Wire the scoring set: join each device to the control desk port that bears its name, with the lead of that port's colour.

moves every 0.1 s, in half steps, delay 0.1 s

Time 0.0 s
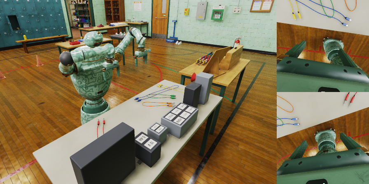C528 R447621542501600500427501432110e384571506 L506619611500600500427500432110e487555681

hold
R498494502 L498494502
R498484502e495484505 L498484502e486476498
R498470502e492468511 L497470504e480454497
R497458504498500498500e490454515 L495458503498500498500e478440497
R497450504e489450518 L495450503e481438495
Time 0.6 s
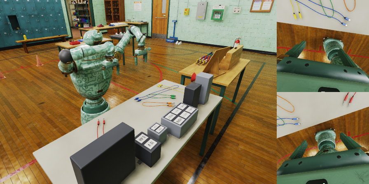C528 R447616542501600500427501432110e384568507 L506615611500600500427500432110e485550681

R498440502e489444520 L500440502e479438495
R498446500e491450519 L500446500e485444495
R500454500e494454515 L500454500e490450496
R500460500e494456515 L498458500e492452497
R500458500e494456515 L500456500e492454497
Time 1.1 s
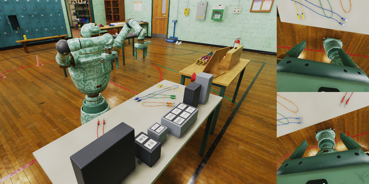C528 R447603542501600500427501432110e381554511 L506601612501600500427501432110e480535680

R498458502e494458513 L500458500e494454497
R498460500e496458514 L500460500e496454497
R500456500e496454514 L500456500e498456500
R500454500e495454515 L500454502e498458500
R500458500e496458514 L500458502e498458498
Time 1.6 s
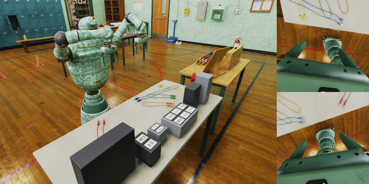C528 R447591542501600500427501432110e379543515 L506590611501600500427501432110e479523679

R500458500e496458512 L500458500e498458498
R500460500e498458512 L500460498e499456496
R500462498e498458512 L500460500500500502500e495452493
R500470500e499462508 L500468500e499454494
R500480498500500500500e499474506 L500480498e501470494
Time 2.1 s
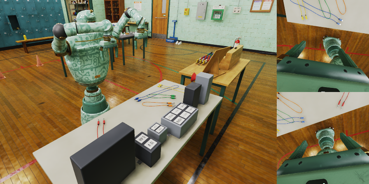C528 R447581542501600500427501432110e378531518 L506580611500600500427500432110e478511678

Le503490496
R500500498502500502500
hold
R498496502500500500500
hold
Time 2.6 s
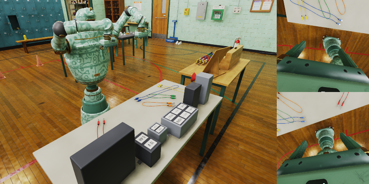C528 R447580541500600500427500432110e379528519 L506578611500600500426500432110e479508677

hold
L503500505500498498500
L514508514500494498500
L527516531499490496500e514522529
R500498502 L539528545497488493500e521536546
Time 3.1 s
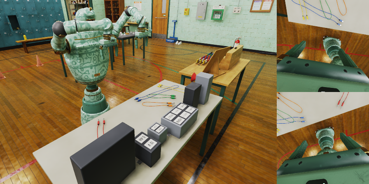C528 R447580541501600500427501432110e378528519 L508579613501600500428501430110e479508678

L548542554495484493500e523546556
L553556559493482493500e526558563
L551572561493480491500e527574569
L544586556491480491500e527588569
L533600546489482492500e528602565
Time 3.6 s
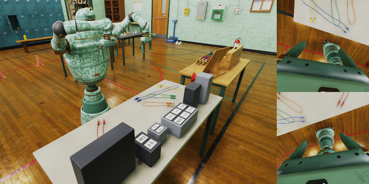C528 R447580542501600500427501432110e378528519 L521594628508600495440501420110e485522693

L524612530489486492500e529620559
L513620510487492490500e525628549
L502624490486498488500e522636530
L491620470486504486500e518638515
L483610453489508482500e514636498
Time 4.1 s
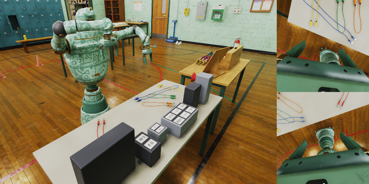C528 R447580542501600500427501432110e378528519 L525624632517597485447496415110e492553707

L478596438489514480500e513624482
L474578425487518478500e509612471
L469560418487518478500e505600466
L465544417487518478500e504586460
L464526419487518480500e504568460
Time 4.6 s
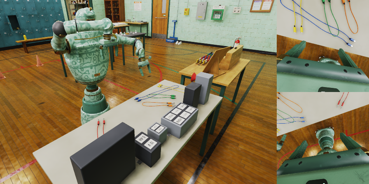C528 R447580542501600500427501432110e378528519 L518646615530591472435498424110e495585702

L467514430486516484500e502552464
L472508447490512486500e500538472
L479502464493508491500e499524480
L489500482495504495500
hold
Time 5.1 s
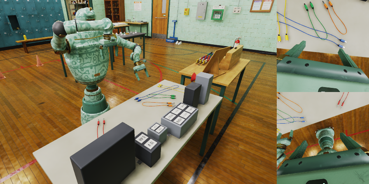C528 R447580542501600500427501432110e378528519 L512650600537584461427500432110e495598693

L498500500
hold
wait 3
R500500502
R503504507505504497500
R506510515513506496500
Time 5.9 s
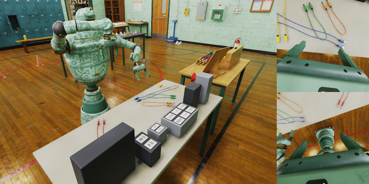C528 R447580542501600500427501432110e378528519 L511650600537584460427500432110e495598693

R508514524519510493500e496520485
R513518534526514492500e495524483
R515518545534520491500e493532479
R518516552542526491500e490544472
R519512556550534490500e487548469
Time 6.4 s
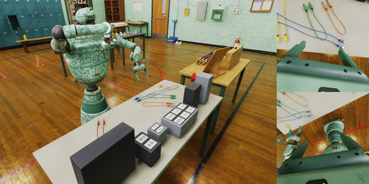C528 R450584550509597522419520444110e378534515 L511650600537584460427500432110e495598693

R522504562560540493500e487560468
R524492565567546497500e483566467
R527480561577554502500e475574466
R530464551586560510500e473576469
R531452533594562517500e466584470
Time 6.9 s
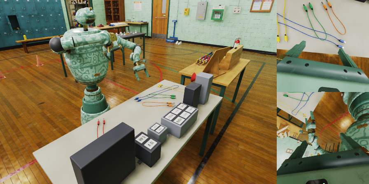C528 R457583566529570565408539500110e374549507 L511650600537584460427500432110e495598693

R535442512601566524500e460590473
R535438485610568534500e455590479
R534436455617568539500
R531448422624566546500
R528466391630564549500
